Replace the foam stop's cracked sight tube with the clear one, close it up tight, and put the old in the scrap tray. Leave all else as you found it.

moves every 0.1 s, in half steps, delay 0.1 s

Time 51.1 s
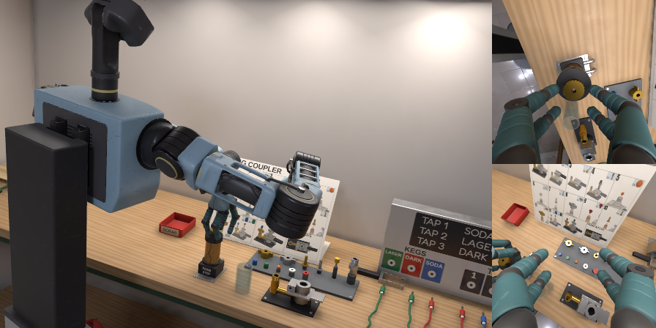C519 R544654600496576564600500506072t519456631i519544631m481544631r481456631e530612489 L494684601500600500575500566041t518529631i519471631m481472631r481528631e424613630

L476500491498648501500t500494500i500506500m500505500r500495500
L478498494500630500500t500495499i500506499m500505499r500495499
L480498497500606500500t500484495i500525492m500525492r500475492
L486498498500570500500t500496500i500505500m500504500r500496500
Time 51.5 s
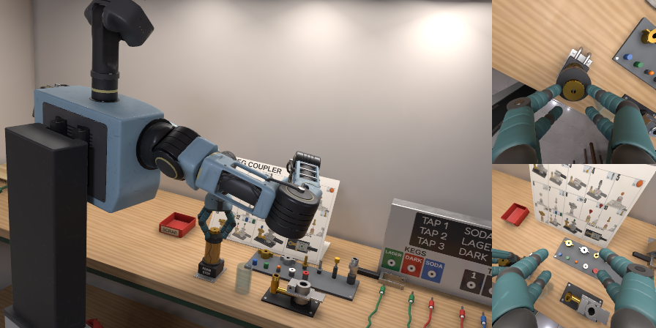C519 R544654600496576564600500506072t519456631i519544631m481544631r481456631e530612489 L491684600500600500600500507032t518524630i519476631m481476630r481525630e423612631

Lt500498501i500498501m500502501r500498501
Lt500497500i500508498m500501501r500499501
Lt500481492i500532485m500526487r500474487
Lt500468482i500548466m500543468r500456468
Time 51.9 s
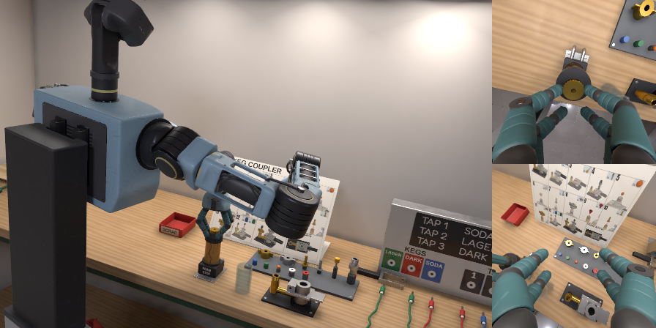C519 R544654600496576564600500506072t519456631i519544631m481544631r481456631e530612489 L490684600500600500599500484026t518520630i519478631m481484630r481516630e423612632

Lt500466479i500551459m500542464r500458464
Lt500466480i500550460m500534471r500466471
Lt500468482i500548464m500532474r500468474
L497498500500498500500t500470483i500547466m500530476r500470476
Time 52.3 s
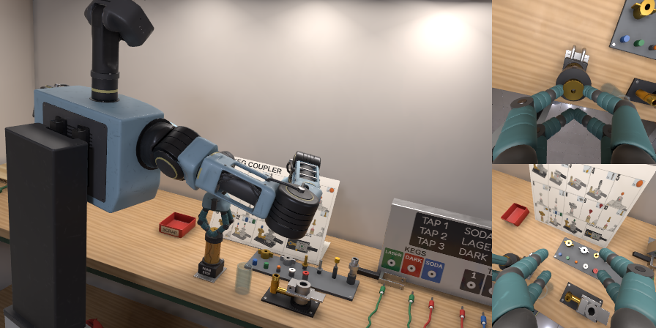C519 R544654600496576564600500506072t519456631i519544631m481544631r481456631e530612489 L490684600499600500599500484022t518518629i519480630m481496625r481505625e423612632

L500498500502482499500t500470484i500546468m500530477r500470477e503494498
L503498500502462499500t500471485i500546469m500529478r500471478
L507498500500432497500i500545469
L511498502499406498500t501472486i500545471m500528479r500472479
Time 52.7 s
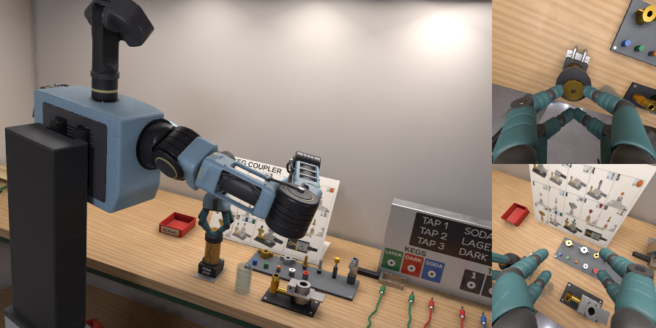C519 R544654600496576564600500506072t519456631i519544631m481544631r481456631e530612489 L491684600500600500600500494022t518518629i519480630m481495626r481505626e423611632

L514498505499380498500i500544471
L516498508500362500500t500473487i500543472m500527480r500473480e509508486
L515498514502352499500r500473481e508508487
L513498518502346499500e507504490
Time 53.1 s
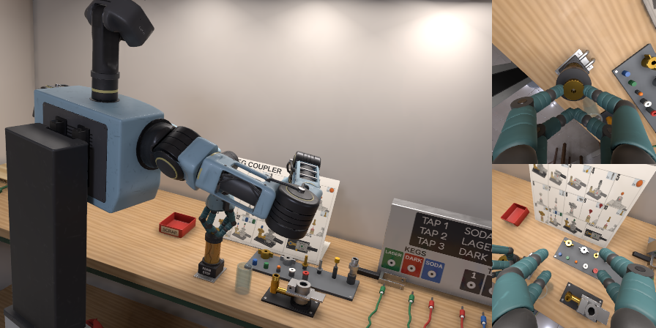C519 R544654600496576564600500506072t519456631i519544631m481544631r481456631e530612489 L493684601500600500585501553022t519519629i519480630m481495626r481505626e424613631

L510498520502344499500t500473487i500542473m500526481r500474481
L505498521500342500500
L501498522500342500500t501474488i500541475m500525482r500475482
L497498522500344500500
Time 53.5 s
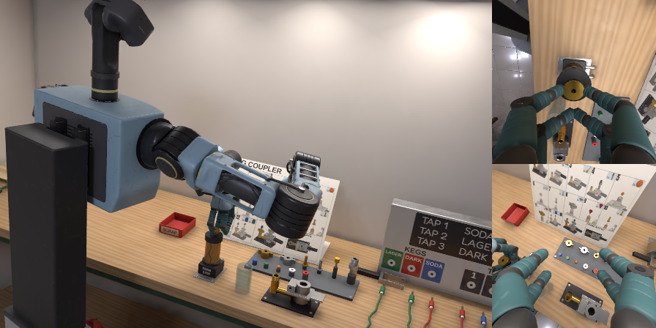C519 R544654600496576564600500506072t519456631i519544631m481544631r481456631e530612489 L495684604500600500520500598022t518519629i519480630m481495626r481505626e424614630

L491498522502344499500e490510507
L485498521502344499500m500525483r500475483e487512509
L481498519502342499500e484512512
L478498514500342500500i500540476m500524483r500476483e482514513
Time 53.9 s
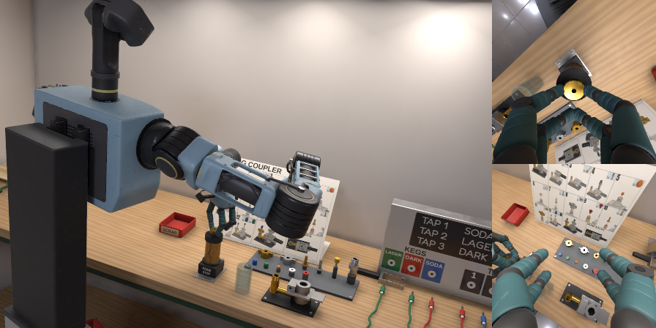C519 R544654600496576564600500506072t519456631i519544631m481544631r481456631e530611489 L495684607500600500442500581022t519519630i519480630m481495626r481505626e423616631

L475498511500342500500e481516511
L475498506500344500500t499475488i500539477m500524484r500477484e481518511
L473498500500344500500e480520510
L474498495500344500500e480522507
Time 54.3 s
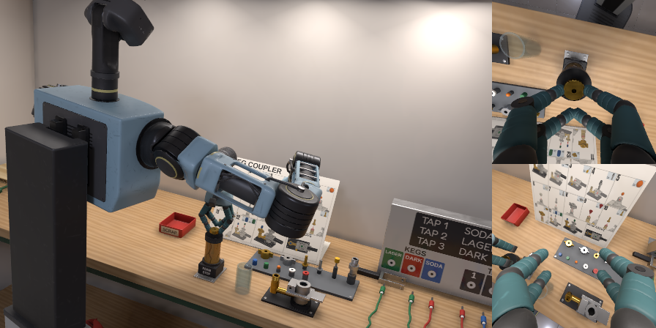C519 R544654600496576564600500506072t519456631i519544631m481544631r481456631e530611489 L491684609500600500401500513022t519519630i519480630m481495626r481505626e419618633

L476498491500342500500e481524504
L478498487500342500500e484526499
L480498483500342500500e486528495
L483498480500342500500e490530490
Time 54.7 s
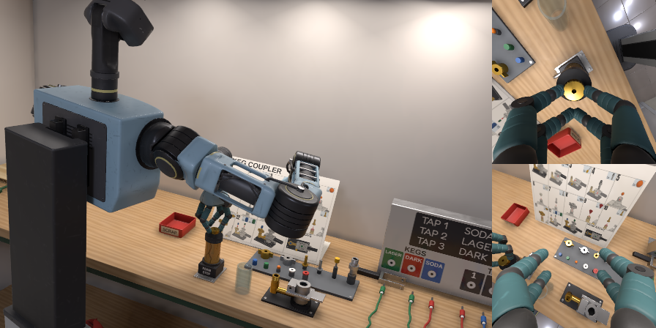C519 R544654600496576564600500506072t519456631i519544631m481544631r481456631e530612489 L488684608500600500423500436022t518519630i519480630m481495626r481505626e416622634

L489498478500342500500e495530486
L492498476500344500500t501475489i500538478m500523485r500477485e497532482
L497498475500346500500e501532477
L502498476502352499500t501476489e505530474
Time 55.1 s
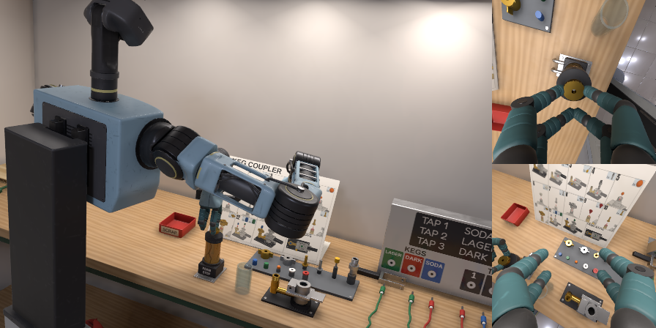C519 R544654600496576564600500506072t519456631i519544631m481544631r481456631e530612489 L486684605500600500494500400022t518519630i519480630m481495626r481505626e415627633

L505498479502370499500r500478485e505526474
L505498484500394500500t500481493i500530486m500517490r500483490e506520478
L505498489500430500500t500494498i500511497m500506497r500494497
Lt500501500i500499500m500499500r500501500
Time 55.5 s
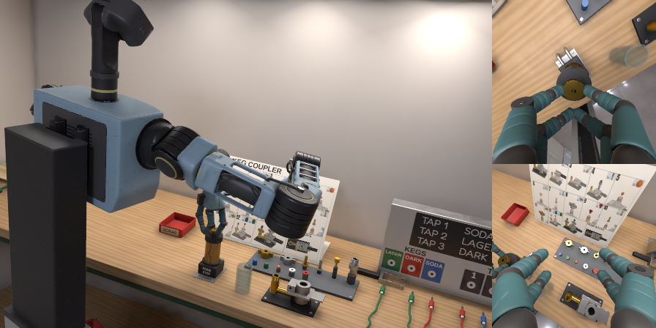C519 R544654600496576564600500506072t519456631i519544631m481544631r481456631e530612489 L487684602500600500557500418023t519519630i519480631m481495626r481505626e415631629

Lt500503500i500497500m500497500r500503500
Lt500505500i500496499m500495500r500505500
Lt500510501i500492500m500484503r500516503
Lt500508501i500492500m500482504r500517504
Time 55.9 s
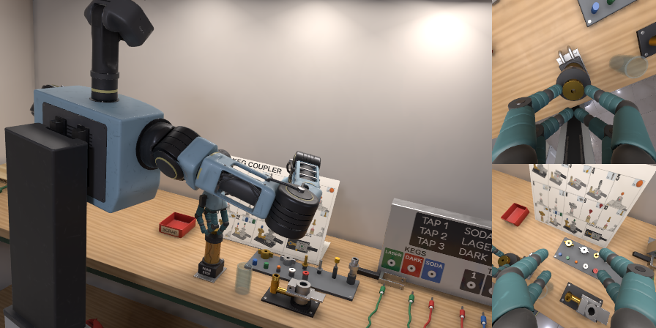C519 R544654600496576564600500506072t519456631i519544631m481544631r481456631e530612489 L487684601499600500566500425034t518525630i519475631m481489627r481511627e416632628

Lt500504501i500496500m500484503r500516503
Lm500490502r500510502
Li500501500r500506501
L496498501500502500500
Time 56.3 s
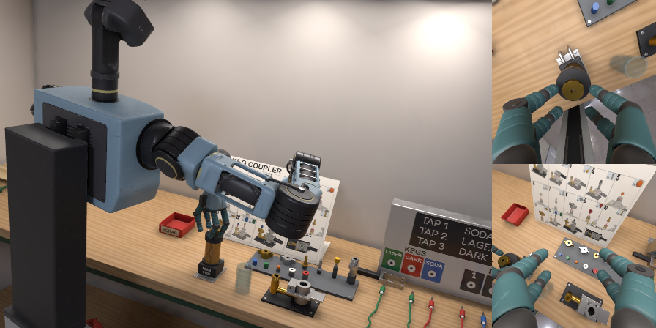C519 R544654600496576564600500506072t519456631i519544631m481544631r481456631e530612489 L487684601500600500566500425042t518529631i519470631m481474631r481526630e416632628

L495498504500516500500m500498500
L494498505500536500500
L492500509499566498500
L489500513499594498500
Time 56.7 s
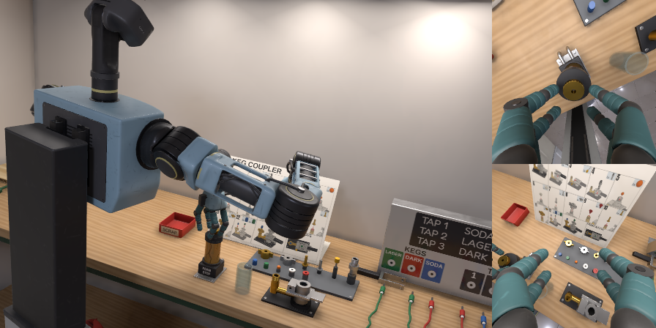C519 R544654600496576564600500506072t519456631i519544631m481544631r481456631e530612489 L487684602499600500558500419041t518529631i519471631m481472631r481528631e415631628

L490500517500620500500
L493498520500636500500e499468523
L498498524500648500500e504462522
L502498523500652500500e506462518
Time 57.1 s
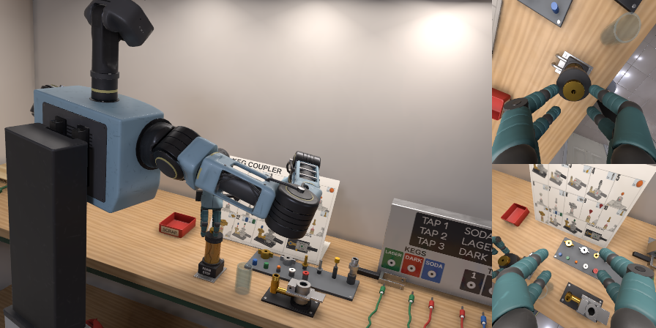C519 R544654600496576564600500506072t519456631i519544631m481544631r481456631e530612489 L486684604500600500501500400041t518529631i519471631m481472631r481528631e415629631

L507498522500654500500e509466513
L511498519500654500500e513468508
L515498517500656500500
L517498513500656500500
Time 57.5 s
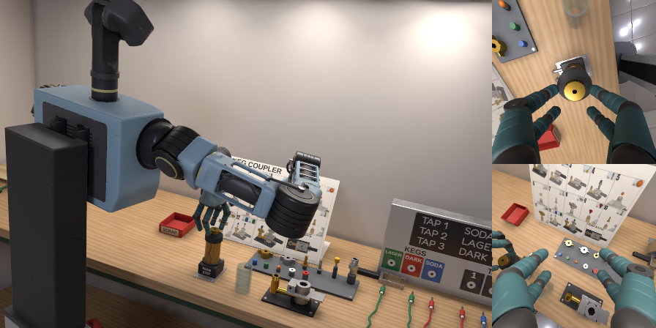C519 R544654600496576564600500506072t519456631i519544631m481544631r481456631e530611489 L488684608500600500429500430041t518529631i519471631m481472631r481528631e416623634

L519498509500656500500
L520498503500654500500
L520498497500654500500
L520498493500656500500e527476485
